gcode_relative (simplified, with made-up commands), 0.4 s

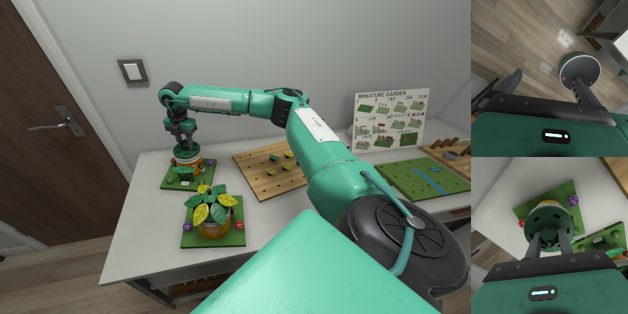R 683 -233 157, 1 -2 -100, -83 -56 1, 34. L 359 503 314, 0 0 -100, 0 -100 0, 110. Base. Head -38 42. Camera 120 -50 596, 58 -46 -67, -61 -79 0

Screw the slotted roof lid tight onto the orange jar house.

T1 G91 G1 X-0.4 Y0.7 Z-5.7 A0.0 B0.0 C-22.6 S22.8
T2 G91 G1 X-0.3 Y-0.1 Z0.2
